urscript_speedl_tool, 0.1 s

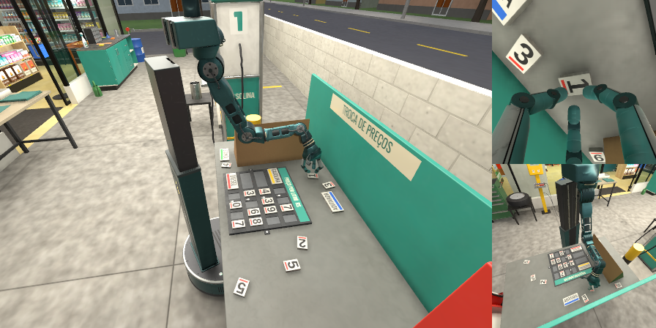R 344 773 966, 21 98 3, -61 11 79, 24, tips 0 -19 152, 20 12 153, -16 9 152. Base. Camera 819, -1 60 80, 100 2 0

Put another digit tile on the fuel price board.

speedl(in_tool([0.000, 0.000, 0.000, 0.00, 0.00, 0.00]), a=5)
rq_move(177)
set_thumb([0.000, 0.000, 0.000])
set_index([0.000, 0.000, 0.000])
set_middle([0.000, 0.000, 0.000])
set_base([0.000, 0.000, 0.00])
